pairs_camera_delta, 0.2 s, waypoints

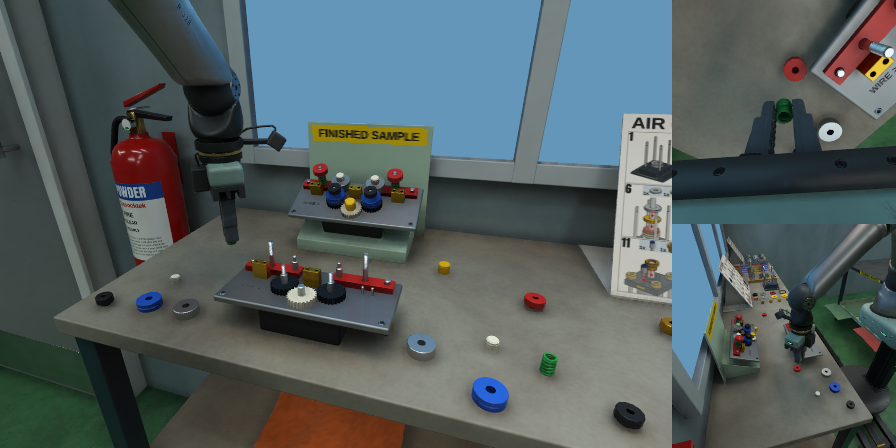R -174 12 614, 0 92 39, 38 36 -85, 15. Base. Camera 345, -1 -92 -39

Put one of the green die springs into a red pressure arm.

position x=+30 y=-19 z=-32 rotation rx=-0.1 ry=-12.6 rz=-5.4 grip=-5 | base forward=+0 left=+0 turn_left=+0.0
